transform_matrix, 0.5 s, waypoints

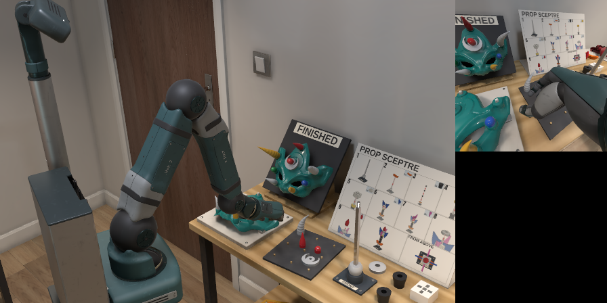R 521 144 884, 26 56 -79, 89 -45 -2, 15, tips 15 26 125, 15 68 125, 6 44 74. Base. Camera -229 -1191 1906, 38 81 -46, 89 -45 -6
matrix: 0.365 0.893 0.264 0.521 0.699 -0.450 0.556 0.144 0.615 -0.018 -0.788 0.884; gripper: 0.015; thumb: 0.015 0.026 0.125; index: 0.015 0.068 0.125; middle: 0.006 0.044 0.074
base: 0.000 0.000 0.000

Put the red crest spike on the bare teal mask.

matrix: 0.491 0.746 0.449 0.585 0.514 -0.664 0.542 0.060 0.703 -0.035 -0.710 0.857; middle: 0.006 0.043 0.074
